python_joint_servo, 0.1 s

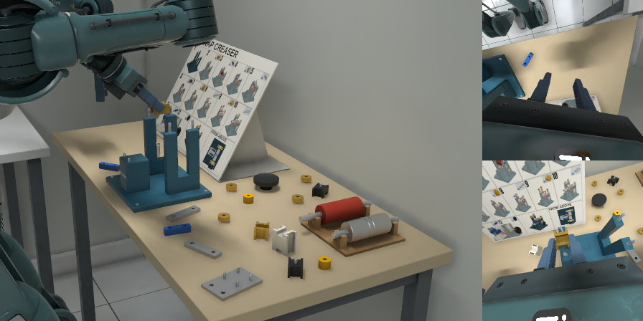R joints 94 -2 -104 117 -132 98 120, 388 64 179, 71 0 -71, 0 -100 1, 25. L joints 97 75 -102 131 -92 85 -148, 332 286 157, -1 0 -100, 41 91 -1, 44. Torso joints 429. Base. Camera -115 -1256 576, 45 82 -35, 88 -48 1
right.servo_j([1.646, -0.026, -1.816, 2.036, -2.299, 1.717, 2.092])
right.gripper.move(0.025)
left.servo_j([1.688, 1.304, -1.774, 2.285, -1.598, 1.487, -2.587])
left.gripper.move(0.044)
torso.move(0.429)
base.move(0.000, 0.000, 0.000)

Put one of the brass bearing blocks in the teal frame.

right.servo_j([1.637, -0.029, -1.828, 2.033, -2.310, 1.713, 2.098])
right.gripper.move(0.017)
